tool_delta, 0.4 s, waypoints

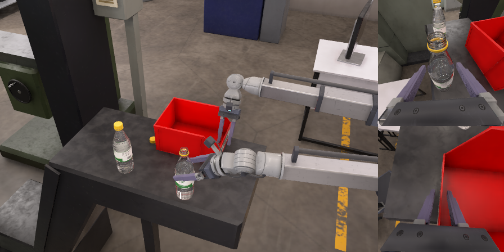R 139 892 1015, -17 88 -44, -94 -1 35, 30. L -16 811 783, -73 55 40, 48 0 88, 80. Camera 936, 0 63 78, 100 0 0

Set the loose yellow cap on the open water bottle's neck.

R500500500500500500470 L500500500500500500458
